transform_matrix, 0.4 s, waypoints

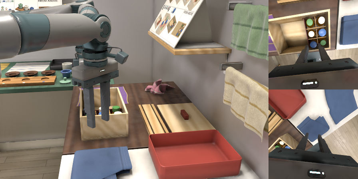R 509 -417 177, 0 1 -100, -77 -64 0, 44. L 487 -142 132, 0 0 -100, 0 -100 0, 43. Base. Camera 476 -1122 532, 18 92 -35, 98 -19 0
right matrix: 0.637 -0.771 -0.001 0.509 -0.771 -0.637 0.007 -0.417 -0.005 -0.004 -1.000 0.177; gripper: 0.044
left matrix: 1.000 -0.003 0.001 0.487 -0.003 -1.000 0.000 -0.142 0.001 0.000 -1.000 0.132; gripper: 0.043
base: 0.000 0.000 0.000

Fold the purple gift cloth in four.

right matrix: 0.479 -0.878 0.002 0.498 -0.878 -0.479 -0.003 -0.288 0.003 0.000 -1.000 0.165
left matrix: 0.901 -0.433 -0.001 0.482 -0.433 -0.901 0.001 -0.027 -0.002 0.000 -1.000 0.138
